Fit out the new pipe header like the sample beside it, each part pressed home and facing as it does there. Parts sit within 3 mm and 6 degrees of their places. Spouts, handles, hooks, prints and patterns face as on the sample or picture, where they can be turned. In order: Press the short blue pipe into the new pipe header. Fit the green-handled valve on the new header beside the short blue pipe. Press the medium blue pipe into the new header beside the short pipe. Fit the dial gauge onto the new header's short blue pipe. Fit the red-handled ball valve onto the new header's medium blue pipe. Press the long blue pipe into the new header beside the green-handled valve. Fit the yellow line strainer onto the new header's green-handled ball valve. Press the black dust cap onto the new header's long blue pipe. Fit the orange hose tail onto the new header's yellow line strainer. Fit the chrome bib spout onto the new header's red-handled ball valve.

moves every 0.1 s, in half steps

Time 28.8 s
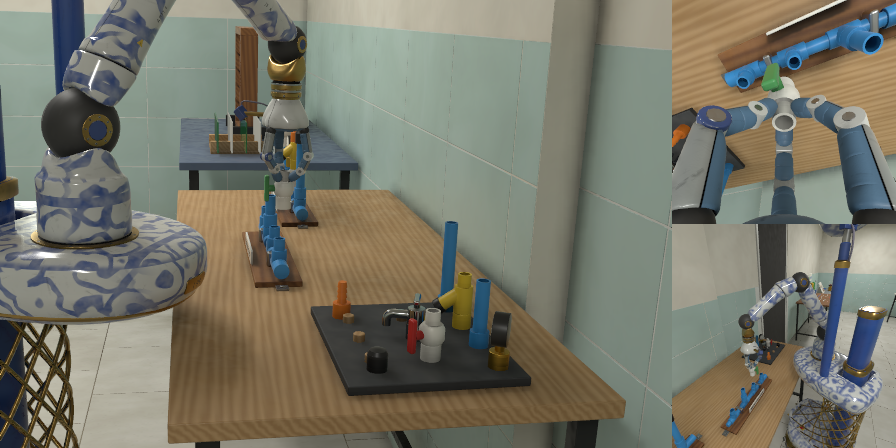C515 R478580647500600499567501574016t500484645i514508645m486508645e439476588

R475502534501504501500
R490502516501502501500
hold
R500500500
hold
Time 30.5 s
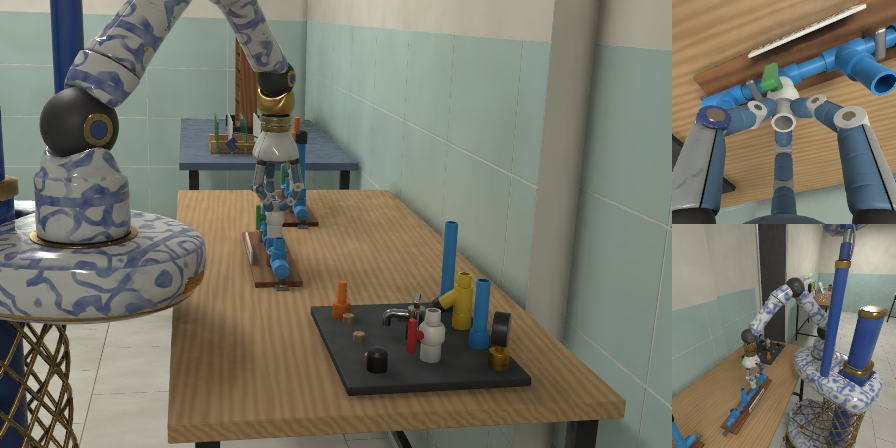C515 R475596650502600502567498574016t500484645i514507644m486507644e442482596

Rt500521488i474486482m526486483
R500524497t500524485i470483478m529483478
R500514497t500525485i469483477m530483478
R500504497t500526484i469482476m531482476
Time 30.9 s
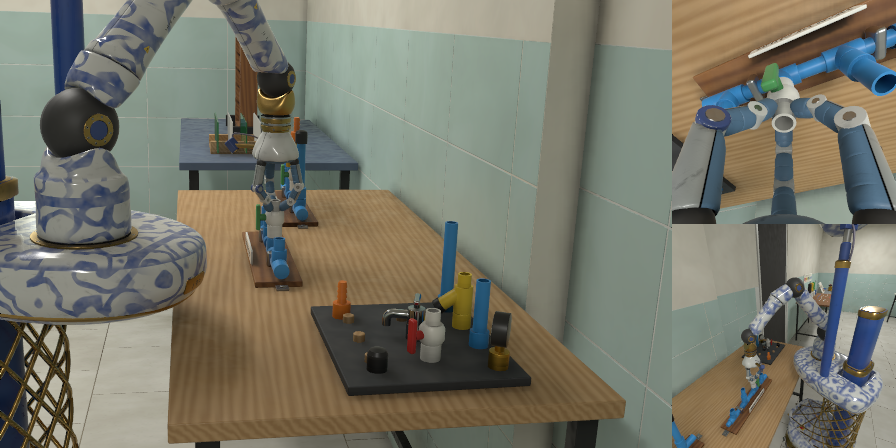C515 R475596650501600501567498574015t500485645i513508644m486508644e442482595

R500498497
R500496497
Rt500525485
Rt500524485i470482476m530482476
Rt500523486i470482477m529482478
Rt500518490i477486484m523486484
R500498500t500506497i491495496m508495496
Rt500499500i501500500m499500500
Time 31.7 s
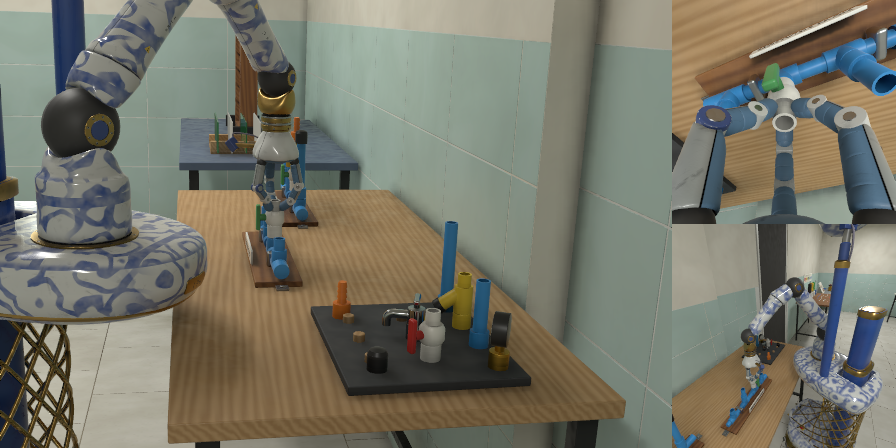C515 R475596650501600501567499574016t500484645i514508645m486508645e442482595

R500488497t500499500i501501500m499501500
R501476496t500499500i501501500m499501500
R507462490t500498499i501501499m499501499
R518456478500502500500t500494500i504502499m495503500
